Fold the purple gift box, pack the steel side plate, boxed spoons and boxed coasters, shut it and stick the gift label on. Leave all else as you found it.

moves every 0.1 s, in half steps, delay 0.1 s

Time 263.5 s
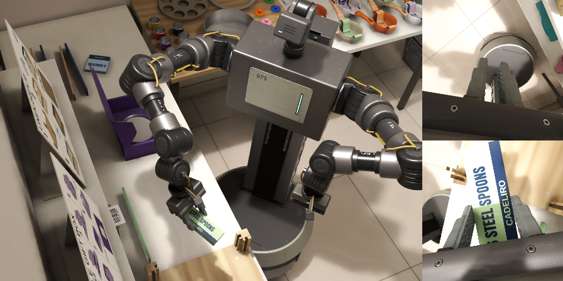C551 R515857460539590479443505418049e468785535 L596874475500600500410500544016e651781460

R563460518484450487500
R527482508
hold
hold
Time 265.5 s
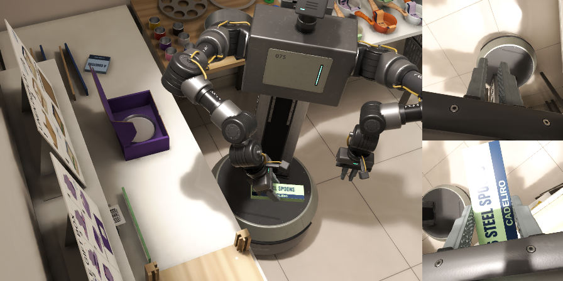C551 R571851482553585497494500400049e498783537 L636875512500600500402500520016e693781513

B502500456
L497500499 B502500449
R496502498 L496502498 B502500442
R496500501 B502500436
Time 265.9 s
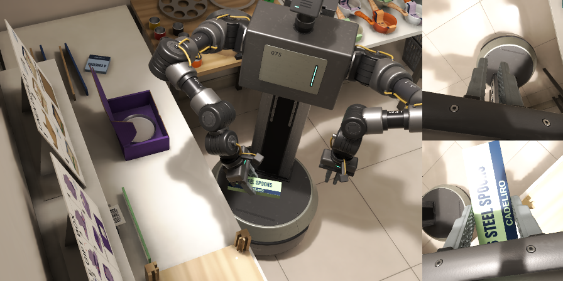C551 R552850487552585490481500402049e487783550 L621875508500600500405500533016e679781502

B502500430
B502500426
L498498501 B503500422
B503500418
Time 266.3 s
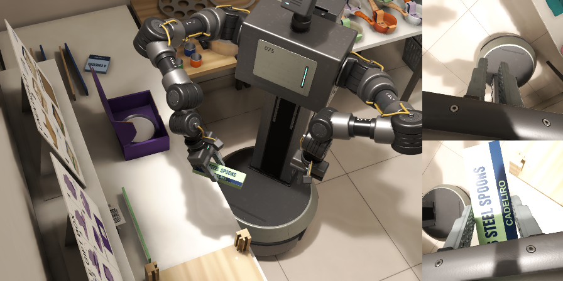C551 R524850500549585479461500408049e475783573 L596875506500600500414500551016e653781488

R498500501 B503500416
B502500415
B503500415
B503500415
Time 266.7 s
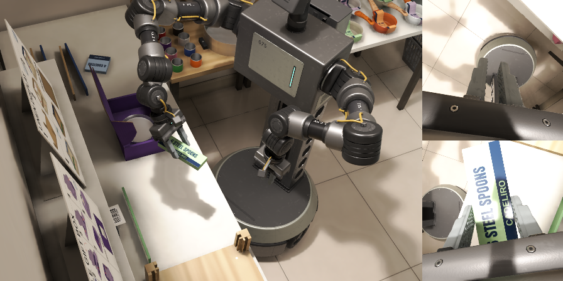C551 R496851521542585468440500420049e466783604 L567875509500600500430500571016e618781478

B503500418
B502500418
L501500502 B502500423
B502500427
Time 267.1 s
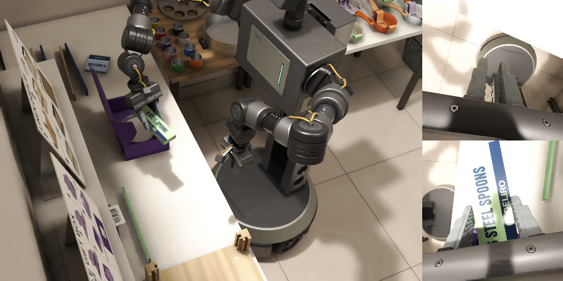C551 R474851548533585459422500437049e465783637 L540875519500600500449500586016e582781477

B502500431
R502498499 B502500438
B502500443
L502500499 B502500451
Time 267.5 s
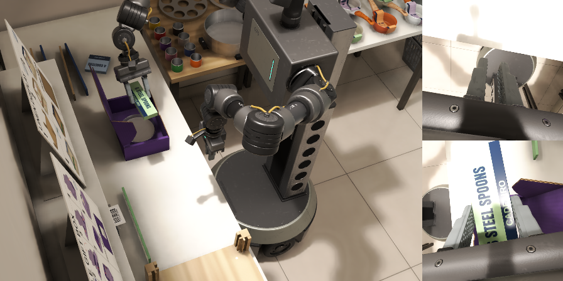C551 R462851573525585453411500454049e471783663 L521875533500600500466500594016e552781483

R502498499 B502500458
B501500466
B501500475
R503498498 L503500498 B501500483
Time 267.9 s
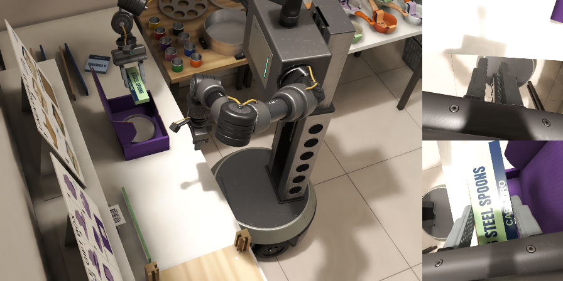C551 R457851589519585450407500464049e477783679 L511875542500600500478500597016e534781490

R502498496 L504500495 B500500491
L502500496
hold
hold
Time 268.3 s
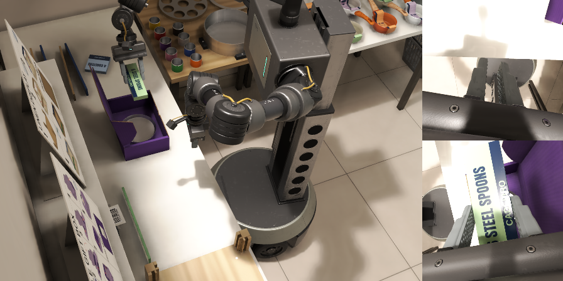C551 R456850592518585450406500467049e479783682 L509875544500600500480500598016e530781492

R500500500
hold
hold
hold
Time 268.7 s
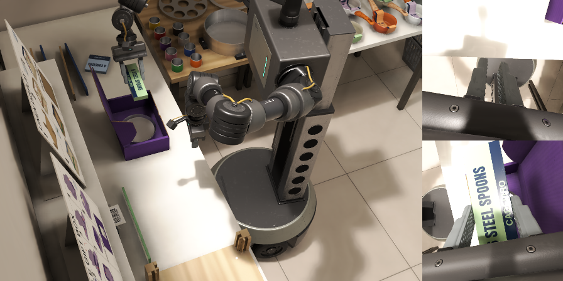C551 R456851592518585450406500467049e479783682 L509875544500600500480500598016e531781492

R502552499
R502606499
R502640499
R498636497500498500500
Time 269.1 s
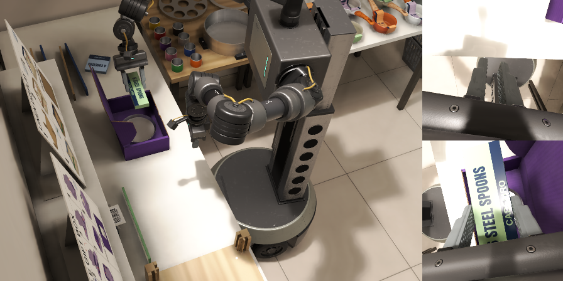C551 R457864592518585450406500466049e477789681 L509875544500600500480500598016e531781492

R501636497
R503626498
R503580498
hold
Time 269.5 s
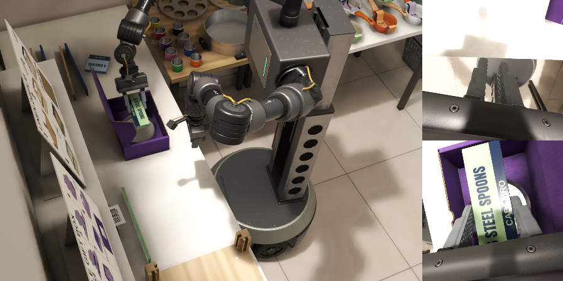C551 R457890591519585451406501465049e472806678 L509875544500600500480500598016e531781492

hold
hold
hold
hold
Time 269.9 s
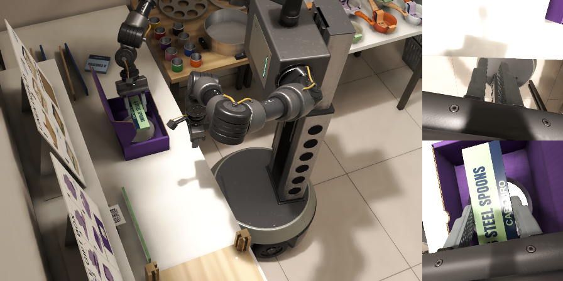C551 R457892591518585451406500465049e472808678 L509875544500600500480500598016e531781492

R501536502
R499570503497500499500
R501586502
R497576499
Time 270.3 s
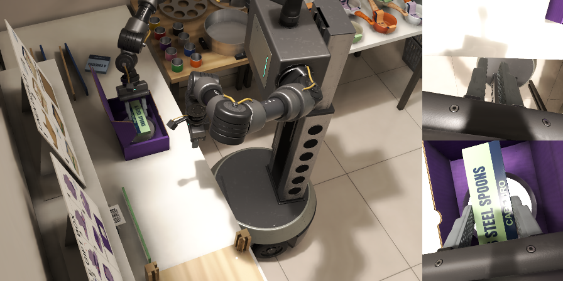C551 R456901591519585450406500465049e472813677 L509875544500600500480500598016e531781492

R500558500
R502540499500500500517
R500518500
hold
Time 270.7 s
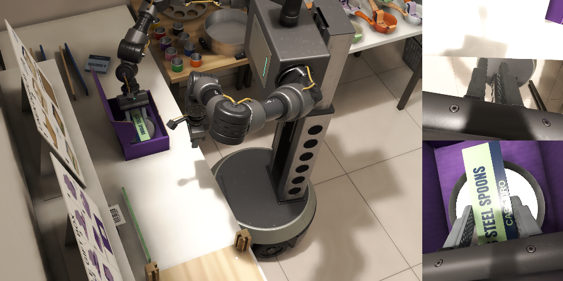C551 R456912591519584450406500465049e472822675 L509875544500600500480500598016e531781492

hold
hold
hold
hold
R500472500
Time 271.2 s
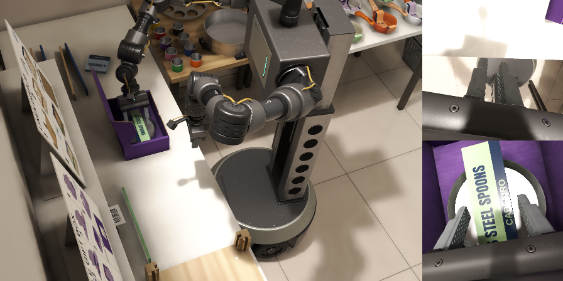C551 R456912591519584450406500465066e472823675 L509875544500600500480500598016e531781492

R500440500
R499406503502504499500
R497390509504512495504
R488380525507530485500
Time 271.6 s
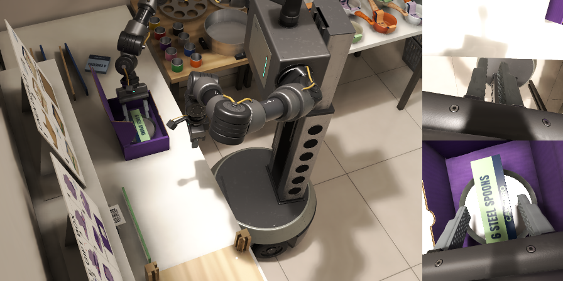C551 R456899591518585450405501467066e472816677 L509875544500600500480500598016e531781492

R478380542513550477509e511422541
R470380552517564469500
R468378556520572465505
R467380559518576463500
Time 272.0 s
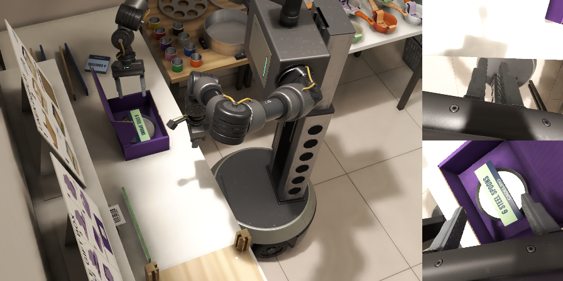C551 R452874600515586452402519504080e474800686 L509875544500600500480500598016e531781492

R466382560520576465505
R467382561520576465500
R462388565518578466505
R457414578516578467500
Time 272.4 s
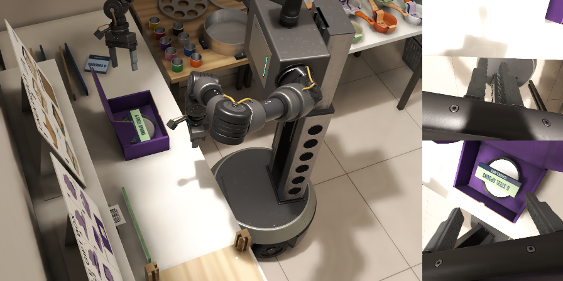C551 R445850612511589456425537555090e478787691 L509875544500600500480500598016e531781492

R448444594516578467504
R439474609516580467500e516472516
R434494616516580470505e515472511
R432504620515580473500e508484504
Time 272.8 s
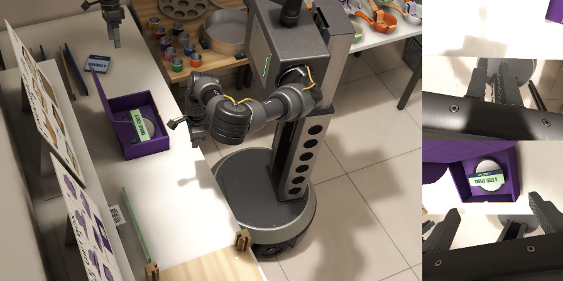C551 R434840631509591460475541588099e481780694 L509875544500600500480500598016e531781492

R434514613514580474505e499502498
R445546596512580475500e487528506
R455584579512582475505e481552518
R464612564512582475500
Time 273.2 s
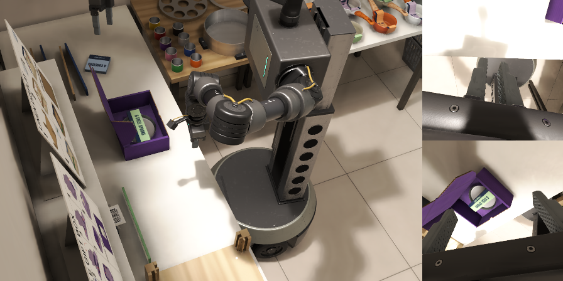C551 R422846652505593464533533588109e482780696 L509875543500600500480500598016e531781492

R466620557510580476500
R468624553507582478500
R470624552508582480500
R471624554506582481500
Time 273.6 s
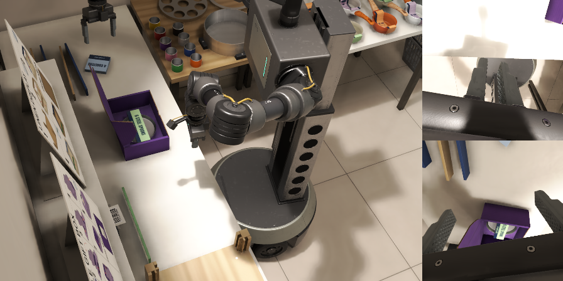C551 R416870664501595468581518556109e477796700 L509875544500600500480500598016e531781492

R472624551506582481500
R471626554506584481500
R472616548506578484500
R483576531505550489500
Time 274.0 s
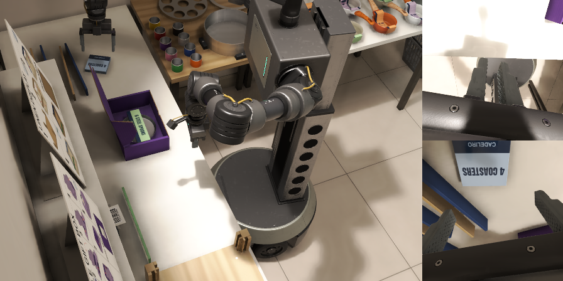C551 R410895675497596473600504503109e474814699 L509875544500600500480500598016e531781492

R492530510502520496500
hold
hold
R500498500
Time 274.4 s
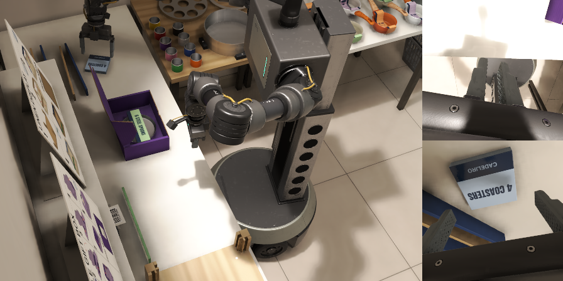C551 R408902677496597475599500487109e473822694 L509875544500600500480500598016e531781492

R497512502
R494538502
R494554499
R494554499
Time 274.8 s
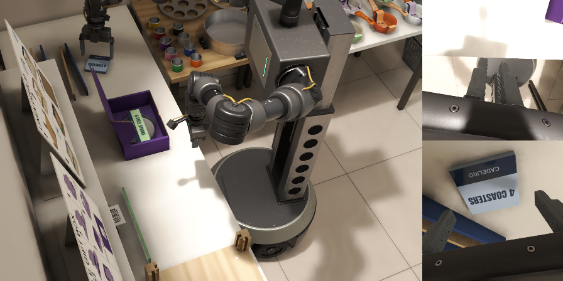C551 R408907678497597475599500488109e472824692 L509875544500600500480500598016e531781492

R496546501500500500500
R498540501
R498526501
R499514498
